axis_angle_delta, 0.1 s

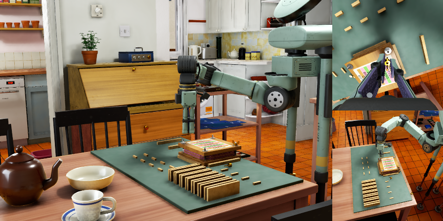R 647 111 874, 0 0 -100, -3 -100 0, 12. Base. Camera 946 1600 1199, -14 -98 -16, -99 15 -2

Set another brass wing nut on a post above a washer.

position: 0.7 0.2 0.2; rotation: -0.01 -0.01 1.00 25.9; gripper: 0.0
base: 0.0 0.0 0.0
